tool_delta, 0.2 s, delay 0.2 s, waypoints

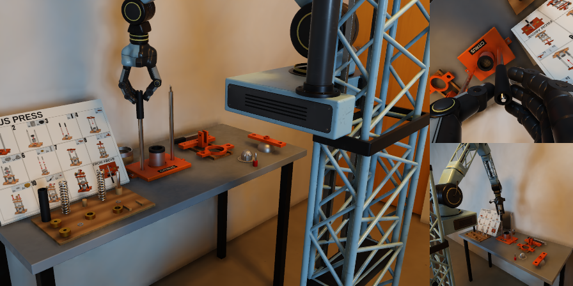R -247 340 1418, -5 99 13, -100 -4 -9, 19, tips 0 -21 175, 30 17 177, 0 22 178, -30 18 177. Base. Camera 629, 0 34 94, 100 -1 0

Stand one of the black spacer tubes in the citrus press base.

R507500519500482499484t500503499i500501501m500493498r500500500 B500500500
